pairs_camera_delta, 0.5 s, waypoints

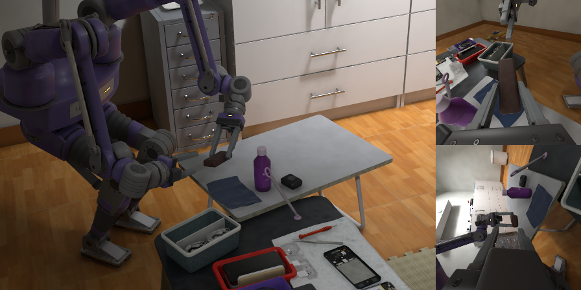R -72 51 1813, 58 -16 80, -16 94 31, 42. L 8 28 1968, -28 87 -41, -91 -10 40, 43. Camera 1095, -7 -87 -48

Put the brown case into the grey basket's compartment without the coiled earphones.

R: position x=+12 y=+11 z=+35 rotation rx=-7.3 ry=-3.1 rz=-9.0 | L: position x=-10 y=+7 z=-28 rotation rx=-2.9 ry=+5.8 rz=+2.7 grip=-8
